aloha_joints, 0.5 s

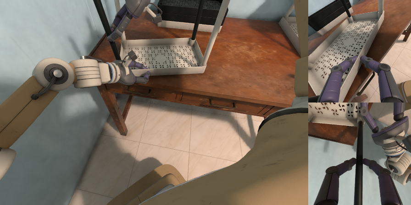R joints -49 138 64 92 -38 30 6, 536 -164 170, 31 63 -71, -90 44 0, 12, tips 0 -15 146, 0 14 146. L joints 76 -15 -66 52 -43 -8 124, 476 -243 28, 17 -84 -51, -96 -2 -29, 1, tips 0 9 146, 0 -8 146. Torso joints 275. Camera 117 -42 403, 48 -32 -82, -55 -83 0
[1.327, -0.263, -1.152, 0.908, -0.744, -0.136, 2.170, 0.01, 0.000, 0.009, 0.146, 0.000, -0.008, 0.146, -0.847, 2.410, 1.122, 1.613, -0.655, 0.520, 0.096, 0.10, 0.000, -0.015, 0.146, 0.000, 0.014, 0.146, 0.275]

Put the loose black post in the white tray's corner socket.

[1.326, -0.261, -1.152, 0.911, -0.742, -0.137, 2.170, 0.00, 0.000, 0.003, 0.143, 0.000, 0.003, 0.140, -0.875, 2.320, 1.128, 1.674, -0.596, 0.494, 0.074, 0.00, 0.000, -0.004, 0.141, 0.000, -0.003, 0.139, 0.275]
